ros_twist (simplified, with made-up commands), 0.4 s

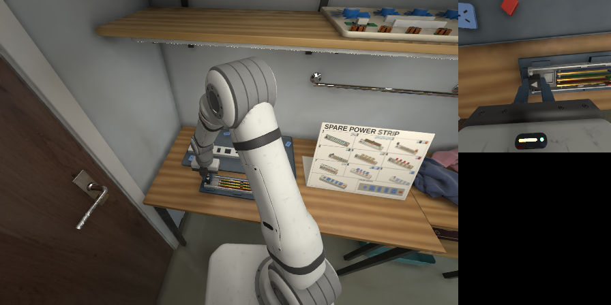R 454 267 49, 0 0 -100, -12 -99 0, 23. Base. Camera 2 153 726, 67 2 -74, 4 -100 0

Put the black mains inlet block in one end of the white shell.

twist: {linear: {x: -0.001, y: 0.000, z: 0.005}, angular: {x: 0.00, y: 0.00, z: 0.00}}
gripper: {position: 0.033}
cmd_vel: {linear: {x: 0.000, y: 0.000}, angular: {z: 0.000}}
